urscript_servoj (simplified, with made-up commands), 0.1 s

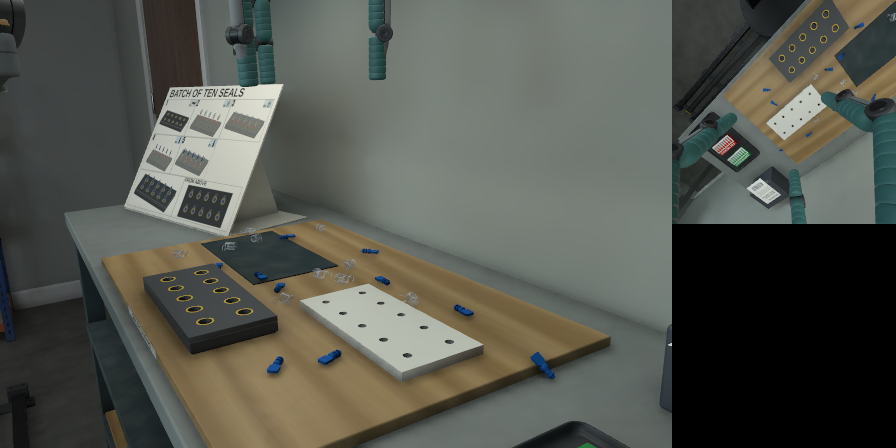R joints 33 5 17 95 -23 81 -61, 463 -299 272, 0 0 -100, 0 100 0, 128. Torso joints 839. Base. Camera 223 -794 278, 47 85 -25, 87 -49 -4
servoj([0.5746, 0.0942, 0.2905, 1.6617, -0.4019, 1.4082, -1.0700])
rq_move(0)
set_torso([0.839])
set_base([0.000, 0.000, 0.0000])

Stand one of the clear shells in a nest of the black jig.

servoj([0.5790, 0.0849, 0.2860, 1.6495, -0.4090, 1.4280, -1.0728])
set_torso([0.815])
